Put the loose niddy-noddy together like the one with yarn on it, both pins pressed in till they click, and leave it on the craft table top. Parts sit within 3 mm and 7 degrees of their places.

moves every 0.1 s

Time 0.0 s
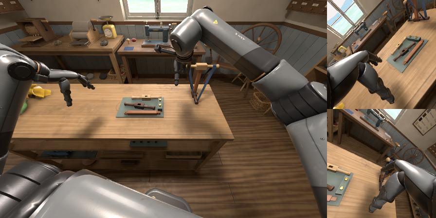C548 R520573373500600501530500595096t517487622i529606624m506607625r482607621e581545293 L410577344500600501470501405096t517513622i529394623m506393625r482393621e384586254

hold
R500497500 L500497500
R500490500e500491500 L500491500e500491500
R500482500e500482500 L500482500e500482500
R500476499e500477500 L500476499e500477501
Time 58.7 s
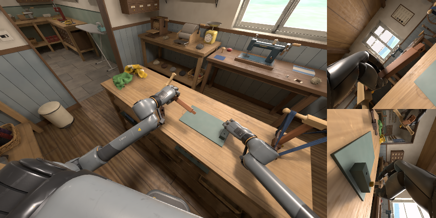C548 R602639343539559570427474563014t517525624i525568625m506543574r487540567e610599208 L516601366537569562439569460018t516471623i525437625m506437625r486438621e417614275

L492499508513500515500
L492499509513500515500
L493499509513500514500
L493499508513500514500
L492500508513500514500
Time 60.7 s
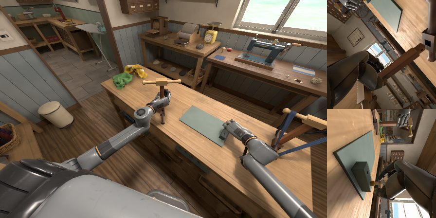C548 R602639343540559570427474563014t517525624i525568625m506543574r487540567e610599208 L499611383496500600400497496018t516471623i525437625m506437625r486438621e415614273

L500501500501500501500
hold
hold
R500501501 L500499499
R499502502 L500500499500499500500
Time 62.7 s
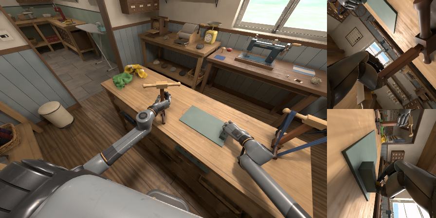C548 R602644344540559570427474563002t516532623i524557625m506543572r487540564e607602210 L499615383494500600400497494018t517471623i525437625m506437625r486438620e420618268

R500500499m500500497r500500497
Rm500500497r500500497
hold
R500499500t502508498m500500497r500500497
R500497500
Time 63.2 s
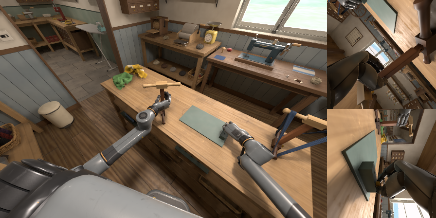C548 R602644344540559570427474563002t516532623i524557625m506543567r487540559e607603209 L499615383494500600400497494018t517471623i525437625m506437625r486438620e420618268

R500492499
R499488499m500501498r500501498
R498485500
R496484502500500502500
R491486505498502505500m500501498r500502499 Lt503467486r500506498
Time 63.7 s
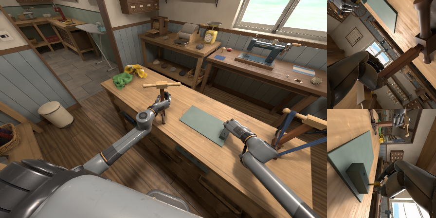C548 R601637345538560570427473563002t516532623i524557625m506544565r487541557e610599210 L499615383494500600400497494018t517471623i525437625m506437625r486438620e420618269

R484490509496503508500
R476494513495504512500
R471498515494505515500
R469499516494506516500
R468499517493506516500
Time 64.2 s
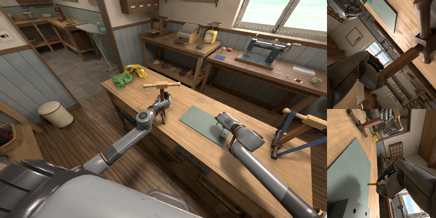C548 R586635352527575560442463573003t516532623i524557625m506545563r486543556e611600219 L499615383494500600400497494018t517471623i525437625m506437625r486438620e420618268

R468500517493505516500
R468500517493505517500
R468500517493506517500
R468500517493506516500
R469500517494506516500
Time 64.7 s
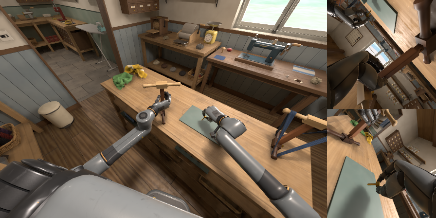C548 R568636361507588547463458583003t516532623i524557625m506545563r486543556e603606233 L499615383494500600400497494018t517471623i525437625m506437625r486438620e420618268

R469500517494506517500
R469500517494506517500
R469501516493506516500
R469504516493506516500
R470505517494506516500
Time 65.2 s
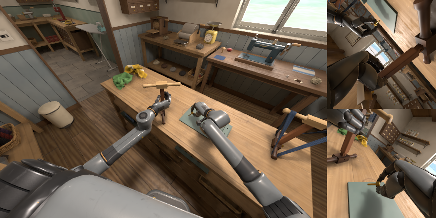C548 R550638370483592536486461591003t516532623i524557625m506545563r486543556e591612245 L499615383494500600400497494018t517471623i525437625m506437625r486438620e420618268

R470507516494506516500
R470508516493506517500
R471510516493506517500 Lt502467486
R470510516494506516500e476501517
R470510515494506516500e482497518
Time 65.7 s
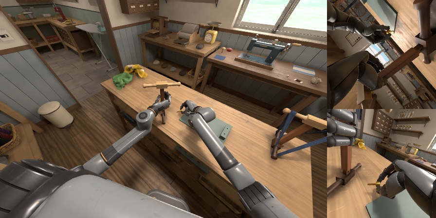C548 R533643379458586528507472596003t516532623i524557625m506545563r486543556e576614255 L499615383494500600400497494018t517471623i525437625m506437625r486438620e420618268

R470509515494506516500e487493519
R473509514494506515500e491491519
R477508513495505513500e493491517
R483506509496504510500e492494512
R489504505498502506500
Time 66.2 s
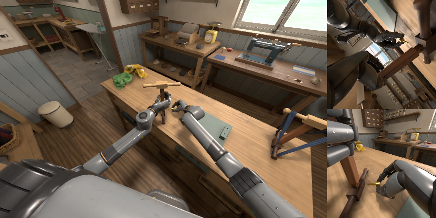C548 R520647386441577525520485597003t516532623i524557625m506545563r486543556e571610264 L499615383494500600400497494018t517471623i525437625m506437625r486438620e420618268

R495501502499501503500
hold
hold
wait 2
R500501500 L500501499
R500503500 L500502499
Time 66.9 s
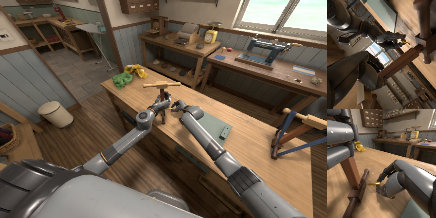C548 R519647386439576524522486597003t516532623i524557625m506545563r486543556e570609265 L499615383494500600400497494018t517471623i525437625m506437625r486438620e421618268

R499505500500500501500 L500504500500499500500
R498506499 L501505500
R498507499500500501500 L501506499
R498508499500500501500 L500507499
R497507499t503509498 L500507499501499501500
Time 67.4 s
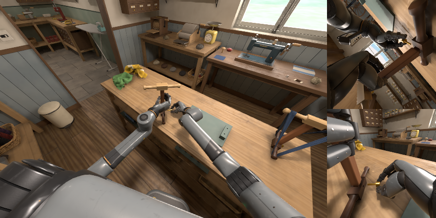C548 R518651386438575524522487597003t516532623i524557625m506545563r486543556e568610265 L499619383493500600400497493018t517471623i525437625m506437625r486438620e426621264

R496506499500501501500 L501506499
R496504500500501501500 L501505499
R497502500 L500504500
R497500500
L500504500
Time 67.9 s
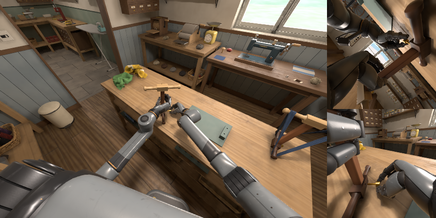C548 R516653386437574525523487597002t517532623i524557625m506545563r486543556e566610265 L500620383492498600400496492018t516471623i525437625m506437625r486438620e432623261

R499500501
hold
hold
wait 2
R499500500500499500500
hold
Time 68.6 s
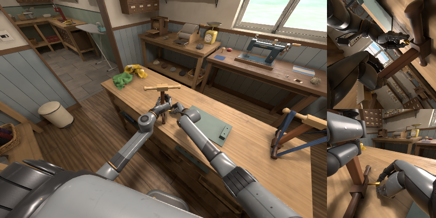C548 R516653386437574524522487597002t517532623i524557625m506545563r486543556e566610265 L500620383492498600400497492018t516471623i525437625m506437625r486438620e432623260

R498500501500499500500
R497501501
R497500500
R497500500
R497500500
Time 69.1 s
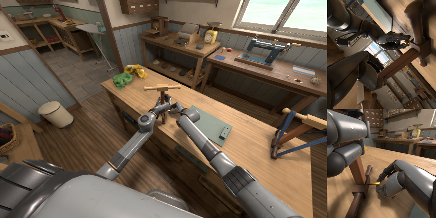C548 R514652386437574524521487597002t517532623i524557625m506545563r486543556e566610266 L500620383492498600400497492018t516471623i525437625m506437625r486438620e432623260

R497500500
hold
hold
hold
R500501501
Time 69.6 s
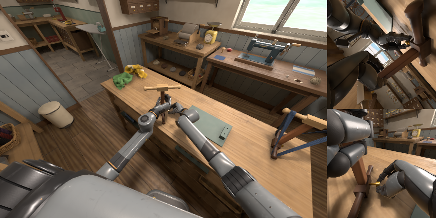C548 R513653386437574524521487597002t517532623i524557625m506545563r486543556e565610266 L500620383492498600400497492018t516471623i525437625m506437625r486438620e432623260

R499501501
R497500500
R496500500
R495500500
R495500500
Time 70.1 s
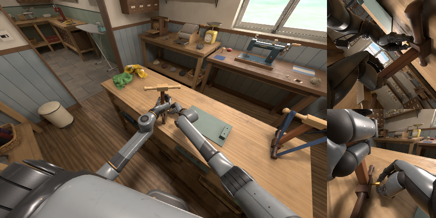C548 R512653386437574524521487597002t516533623i524558625m506545563r486543556e564610266 L500620383492498600400497492018t516471623i525437625m506437625r486438620e432623260

R495500500
R494500500
hold
R496500500 Lt505467486
hold
